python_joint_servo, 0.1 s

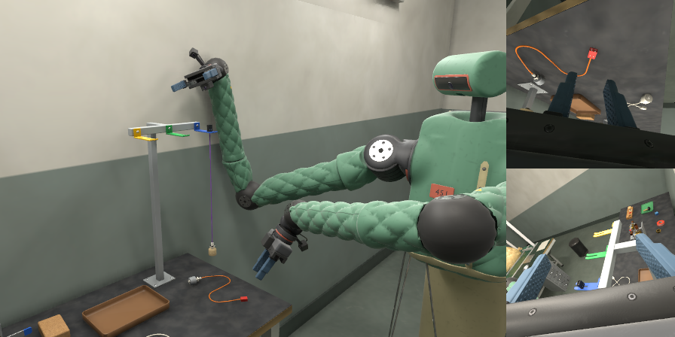R joints 32 60 44 109 -87 92 11, 529 -709 1391, 89 41 -20, 34 -89 -31, 110. L joints 92 -11 -105 104 -129 70 -89, 517 -428 842, 45 -35 -82, 60 80 -2, 36. Torso joints 599. Camera 1272 240 1394, -72 -66 -23, -68 74 0
right.servo_j([0.561, 1.054, 0.762, 1.894, -1.516, 1.605, 0.187])
right.gripper.move(0.110)
left.servo_j([1.602, -0.198, -1.837, 1.823, -2.250, 1.226, -1.554])
left.gripper.move(0.036)
torso.move(0.599)

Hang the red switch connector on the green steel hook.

left.servo_j([1.584, -0.215, -1.867, 1.790, -2.262, 1.207, -1.576])
